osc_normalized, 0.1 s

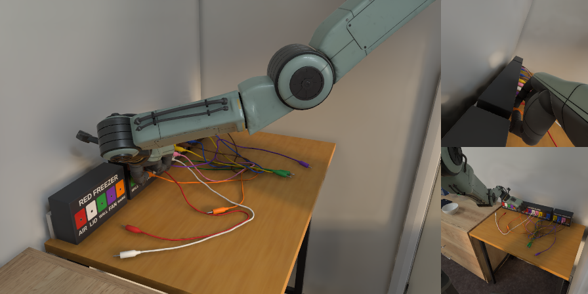R 685 171 45, 29 -21 -93, 2 -97 23, 0, tips 18 44 129, 24 68 132, 8 54 76, -13 51 67. Camera 130 798 494, 44 -80 -41, -87 -48 0

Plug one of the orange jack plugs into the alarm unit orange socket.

[-0.006, 0.003, 0.001, 0.000, 0.000, 0.000, 1.00, 0.000, 0.000, 0.000, 0.000, 0.000, 0.000, 0.000, 0.000, 0.000, 0.000, 0.000, 0.000]
